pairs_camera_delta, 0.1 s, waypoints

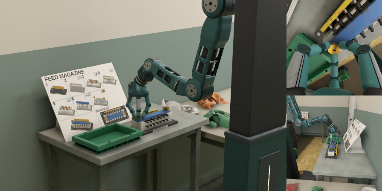R -21 90 2045, 0 96 27, 87 13 -47, 22, tips 0 -19 151, 17 10 151, -17 10 151. Base. Camera 707, 0 -96 -27

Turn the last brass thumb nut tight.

position x=+0 y=-1 z=-1 rotation rx=+0.2 ry=-0.1 rz=-0.1 grip=-14 thumb thumb_x=+0 thumb_y=+11 thumb_z=-5 index index_x=-13 index_y=-9 index_z=-7 middle middle_x=+12 middle_y=-8 middle_z=-7 | base forward=+0 left=+0 turn_left=+0.0
